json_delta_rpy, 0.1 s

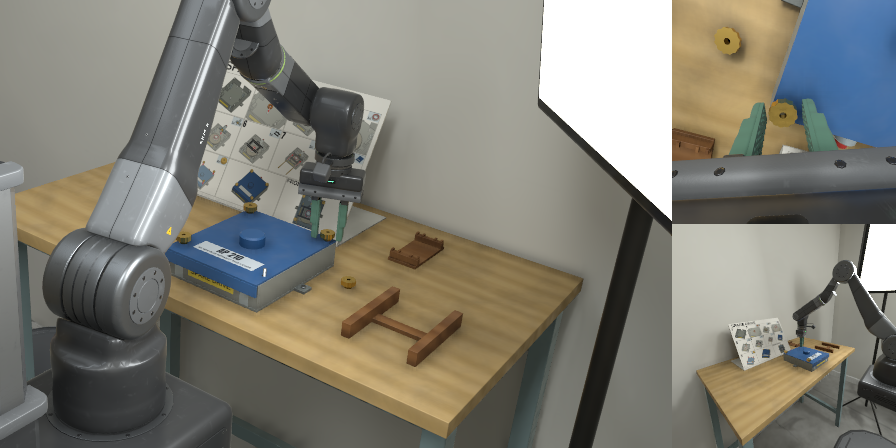R 601 13 72, 0 0 -100, -40 92 0, 34. Base. Camera -607 -710 716, 79 46 -41, 54 -84 9

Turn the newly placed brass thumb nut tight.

{"arm": {"position": {"x": -0.3, "y": -0.5, "z": 0.1}, "rotation": {"roll": 0.0, "pitch": 0.0, "yaw": 12.0}}}
